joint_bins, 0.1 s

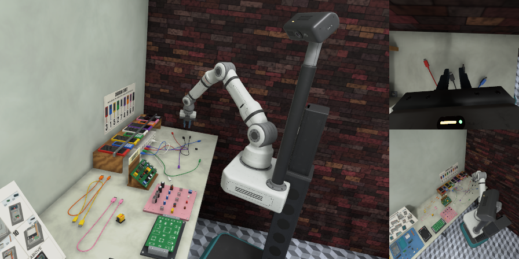R joints 24 48 88 -24 32 59, 642 -312 889, 13 -29 -95, -90 -43 1, 23. Torso joints 532. Base. Camera -156 1207 1549, 40 -84 -37, -87 -47 12

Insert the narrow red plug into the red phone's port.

128 138 99 146 155 103 53 128 128 128 128
